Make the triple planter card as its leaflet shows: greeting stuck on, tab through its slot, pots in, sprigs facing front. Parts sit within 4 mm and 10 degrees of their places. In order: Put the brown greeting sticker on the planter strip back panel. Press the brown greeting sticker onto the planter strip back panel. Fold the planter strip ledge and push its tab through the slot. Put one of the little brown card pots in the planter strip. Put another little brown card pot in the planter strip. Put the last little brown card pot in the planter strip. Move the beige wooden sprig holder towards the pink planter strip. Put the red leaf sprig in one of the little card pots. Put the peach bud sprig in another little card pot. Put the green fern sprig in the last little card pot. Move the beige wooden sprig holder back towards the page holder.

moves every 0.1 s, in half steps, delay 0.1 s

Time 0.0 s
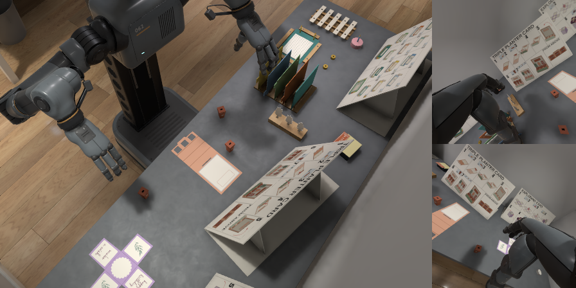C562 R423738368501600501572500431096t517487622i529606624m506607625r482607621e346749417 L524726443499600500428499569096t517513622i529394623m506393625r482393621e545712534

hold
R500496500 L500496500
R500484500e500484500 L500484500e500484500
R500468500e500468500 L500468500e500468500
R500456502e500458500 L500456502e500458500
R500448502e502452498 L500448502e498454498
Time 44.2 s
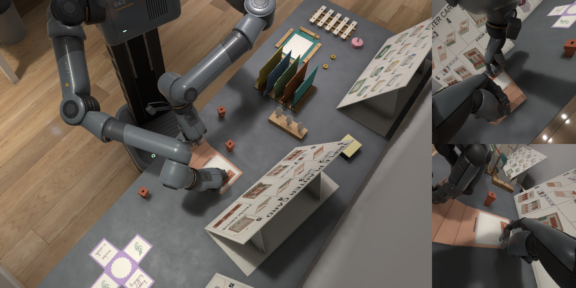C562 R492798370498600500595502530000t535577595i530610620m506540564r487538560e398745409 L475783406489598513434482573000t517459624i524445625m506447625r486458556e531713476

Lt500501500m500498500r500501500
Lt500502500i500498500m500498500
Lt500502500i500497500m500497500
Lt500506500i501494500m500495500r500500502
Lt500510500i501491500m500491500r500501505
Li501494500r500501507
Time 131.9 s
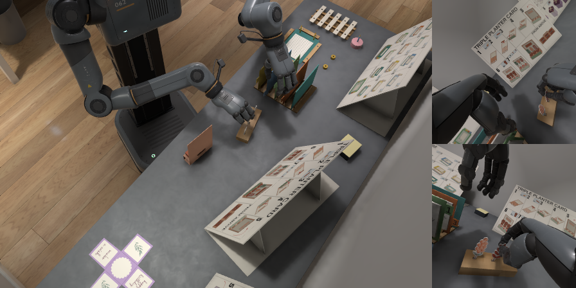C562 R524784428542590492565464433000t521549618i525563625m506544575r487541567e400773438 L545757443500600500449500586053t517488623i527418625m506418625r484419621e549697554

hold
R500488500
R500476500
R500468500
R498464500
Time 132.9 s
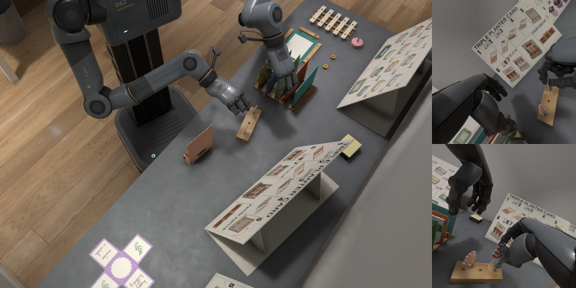C562 R517768427542590489562463431000t520550618i525563625m506544575r487541567e401772435 L546757443500600500449500586053t517488623i527418625m506418625r484419621e549697554

R402496476494518500500e426514509
R407500468494520500500e426510511
R413502460494520500500e426504509
R417502449494520500500e428498507
R421502441494520500500e434494505
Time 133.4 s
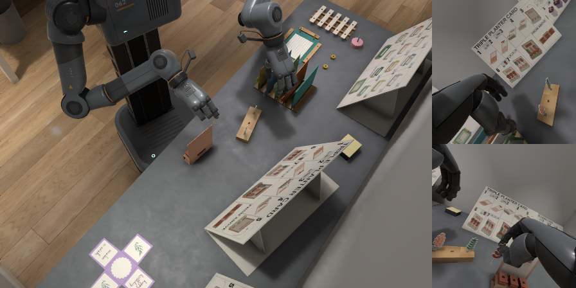C562 R492767418541588477549458423000t520550618i525563625m506544575r487541567e382775437 L545757443500600500450500586053t517488623i527418625m506418625r484419621e549697554

R429502435492520502500e442492503
R439502435492520502500e452490503
R453504443494516500500e460490503
R465512455496512500500e468492505
R478522472
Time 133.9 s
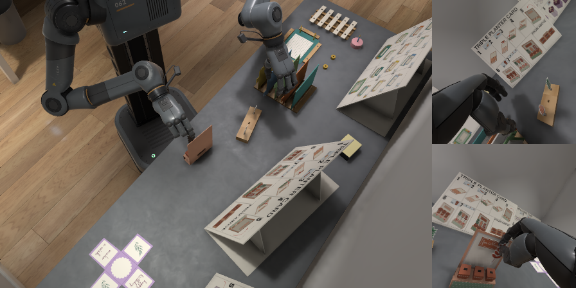C562 R475768401536587466536453419000t520550618i525563625m506544575r487541567e366772438 L545757443500600500449500586053t517488623i527418625m506418625r484419621e549697554

R488526488
R496518496
L500500500
hold
hold
hold
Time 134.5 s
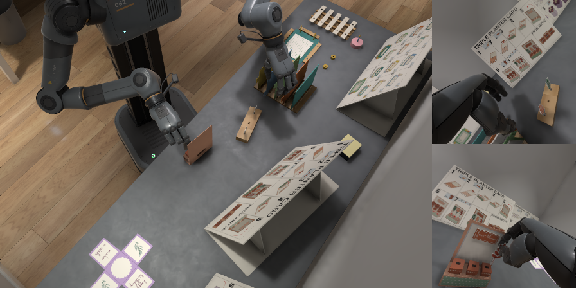C562 R473772398535587465534453419000t520550618i525563625m506544575r487541567e362772440 L545757443500600500449500586053t517488623i527418625m506418625r484419621e549698554

R502502504500500502500
R504506508498500502500
R506508510498500504500
R506506508498500504500
R506506502
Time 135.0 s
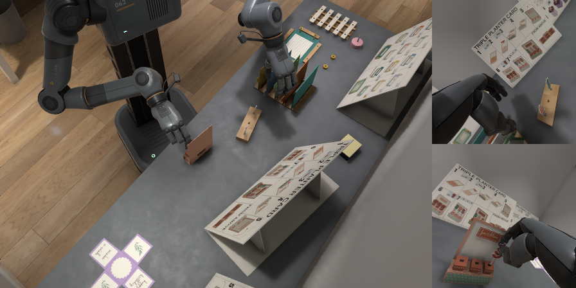C562 R474773400533587464535453419000t520550618i525563625m506544575r487541567e363772440 L545757443500600500449500586053t517488623i527418625m506418625r484419621e549698554

R504508496
R502508492
R500508492
R500508496
R500508502502500502500
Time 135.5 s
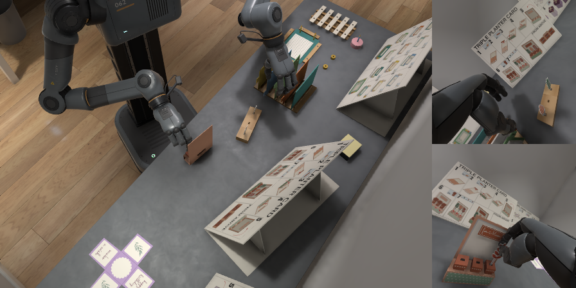C562 R475775399533587463536453419000t520550618i525563625m506544575r487541567e364772440 L545757443500600500449500586053t517488623i527418625m506418625r484419621e549698554

R502508504
R502508502502500502500
R500508500502500502500
R500508498502500502500
R500506498
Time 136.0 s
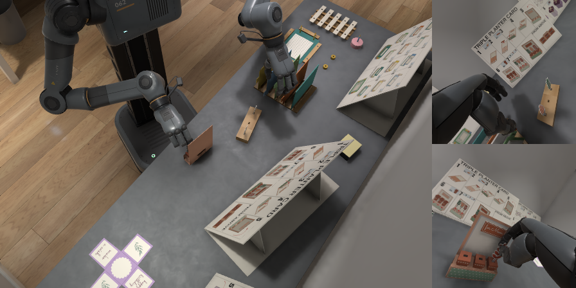C562 R475777399531588465536455419000t520550618i525563625m506544575r487541567e364773441 L545757443500600500449500586053t517488623i527418625m506418625r484419621e549698554

hold
hold
Rt499495502i500499500
Rt499496501i500499500
Rt499496501i500500499
Rt499497501i500501500
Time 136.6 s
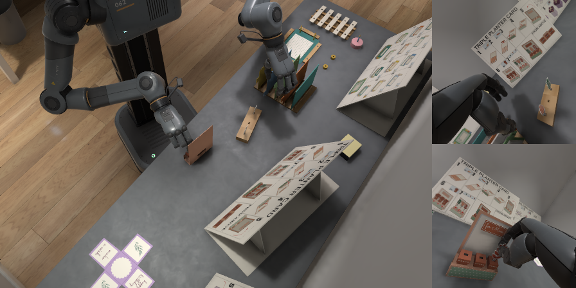C562 R475778399531589465537455418000t520547619i525562625m506544575r487541567e364773441 L545757443500600500449500586053t517488623i527418625m506418625r484419621e549698554

Rt499496501i500501500
Rt499496501
Rt499496501
Rt499496501
Rt499496501
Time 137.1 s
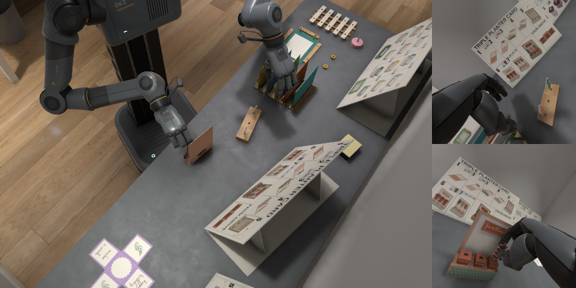C562 R475778399531589465537455418000t518541621i525563625m506544575r487541567e364773441 L545757443500600500449500586053t517488623i527418625m506418625r484419621e549698554

Rt500496501
Rt500496501
Rt499496501
R500498500t499496501
R498482502t499496501
R496466506t499496501e506494486
R492464520
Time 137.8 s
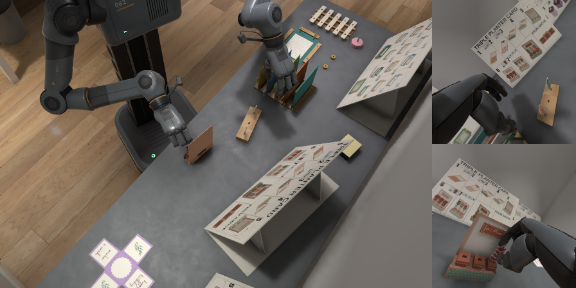C562 R475775399531588465537455418004t517533623i525563625m506544575r487541567e365773440 L545757443500600500449500586053t517488623i527418625m506418625r484419621e549698554

R493468536502498502500t500498500
R519484556502492502500t500498500
R549498569502486500500
R567506575502484500500
R573508573502486500500e564512501
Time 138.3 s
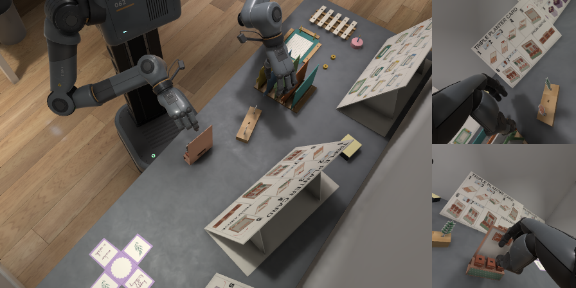C562 R481771413533589469543456421007t517530623i525563625m506544575r487541567e370774440 L545757443500600500449500586053t517488623i527418625m506418625r484419621e549698554

R575508567504486500500e568508499
R579508563504484500500e572506501
R587508556502482500500e576502501
R591508546502482502500e576496501
R597508540504484502500e578488497
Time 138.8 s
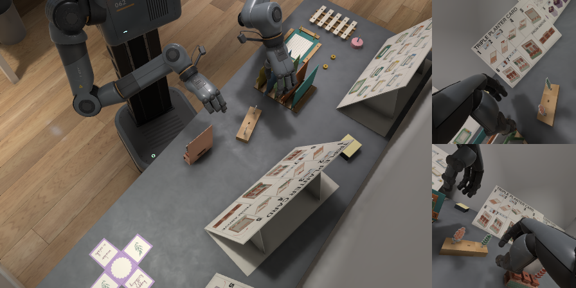C562 R503773431536590475554458427007t517530623i525563625m506544575r487541567e389777440 L545757443500600500449500586053t517488623i527418625m506418625r484419621e549698554

R597508534504484500500e576472477
R590506528502484500500e566468475
R578506519502486500500e554476489
R556510513502490498500e538486501
R536512509502494498500
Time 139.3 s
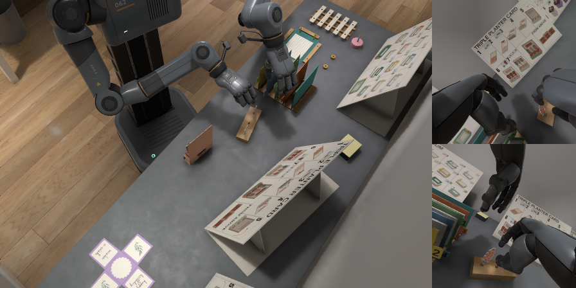C562 R527775439538591482564460434007t517530623i525563625m506544575r487541567e409770438 L545757443500600500449500586053t517488623i527418625m506418625r484419621e549697554

R518508504
hold
hold
hold
hold
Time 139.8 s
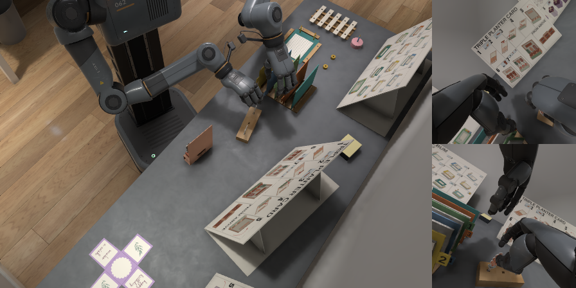C562 R530776440538591483565460435007t517530623i525563625m506544575r487541567e413770438 L545757443500600500450500586053t517488623i527418625m506418625r484419621e549698554

hold
R498508496506498496500
R496514490512498494500
R494516490512498494500
R496516494510498494500
R496520496
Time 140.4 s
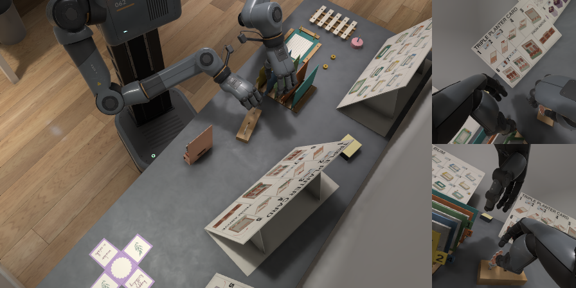C562 R530779438541590489565463433007t517530623i525563625m506544575r487541567e409771438 L545757443500600500449500586053t517488623i527418625m506418625r484419621e549697554

R496520500
R494516504
R492510504
R494502502
hold
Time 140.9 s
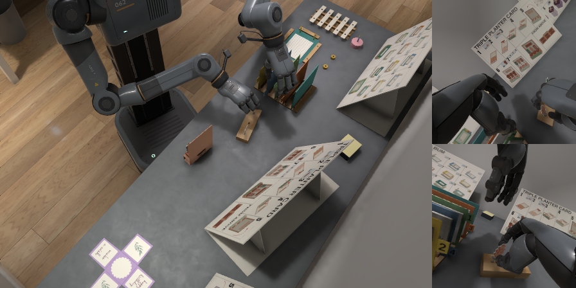C562 R528783439543590492564463433007t517530623i525563625m506544575r487541567e406773439 L545757443500600500449500586053t517488623i527418625m506418625r484419621e549697554

hold
hold
R500500500
hold
hold
